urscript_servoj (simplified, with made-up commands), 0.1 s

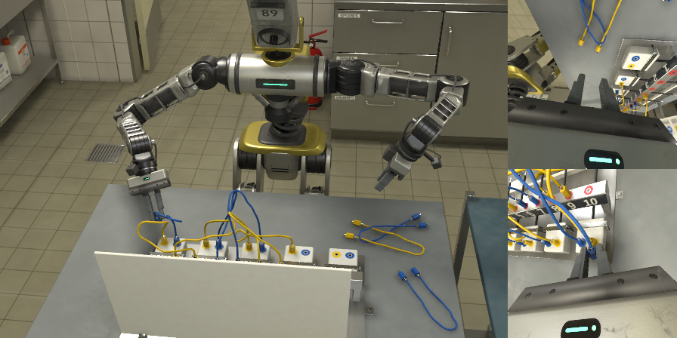R joints 11 60 -11 116 -116 62 18, 478 -292 115, 60 32 -73, 26 -94 -21, 15. L joints 91 79 -85 102 -61 90 104, 379 319 203, -9 -47 -88, 98 -18 0, 28. Torso joints 417. Base. Camera 1820 221 1240, -81 -14 -57, -15 99 -4
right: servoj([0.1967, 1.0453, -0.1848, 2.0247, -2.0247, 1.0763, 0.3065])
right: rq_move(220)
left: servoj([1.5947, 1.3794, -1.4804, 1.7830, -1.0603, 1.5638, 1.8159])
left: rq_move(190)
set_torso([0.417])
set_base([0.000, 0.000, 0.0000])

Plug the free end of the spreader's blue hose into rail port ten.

right: servoj([0.3548, 0.9919, -0.1911, 1.7692, -1.6947, 1.0760, -0.2275])
right: rq_move(254)
left: servoj([1.5959, 1.3783, -1.4798, 1.7813, -1.0599, 1.5660, 1.8165])
set_torso([0.416])
set_base([0.000, 0.000, 0.0001])
